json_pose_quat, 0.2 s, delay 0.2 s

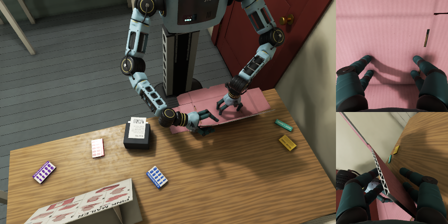R 575 -54 146, 23 93 -29, 49 -37 -79, 36, tips 19 -29 130, 19 23 129, -19 32 131, -19 -22 129. L 452 103 16, 0 -1 -100, 1 100 -1, 86, tips 19 51 131, 19 -51 131, -19 -50 131, -19 51 131. Base. Camera 1014 -392 1140, -48 13 -87, 26 97 0
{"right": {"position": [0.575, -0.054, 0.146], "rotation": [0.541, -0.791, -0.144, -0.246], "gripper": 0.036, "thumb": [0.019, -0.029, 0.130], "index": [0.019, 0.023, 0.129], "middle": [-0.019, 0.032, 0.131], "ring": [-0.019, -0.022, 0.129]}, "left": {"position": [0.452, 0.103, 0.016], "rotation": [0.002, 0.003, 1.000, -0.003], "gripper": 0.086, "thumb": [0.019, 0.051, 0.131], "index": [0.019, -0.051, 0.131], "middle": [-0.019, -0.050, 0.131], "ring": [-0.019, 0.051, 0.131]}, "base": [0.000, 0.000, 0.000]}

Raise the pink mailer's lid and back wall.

{"right": {"position": [0.529, -0.053, 0.165], "rotation": [0.515, -0.763, -0.301, -0.249], "gripper": 0.068, "thumb": [0.019, -0.042, 0.131], "index": [0.019, 0.043, 0.131], "middle": [-0.019, 0.046, 0.131], "ring": [-0.019, -0.042, 0.131]}, "left": {"position": [0.450, 0.103, 0.009], "rotation": [-0.001, 0.008, 1.000, -0.002], "gripper": 0.083, "thumb": [0.018, 0.049, 0.132], "index": [0.019, -0.050, 0.131], "middle": [-0.019, -0.051, 0.131], "ring": [-0.019, 0.048, 0.132]}}
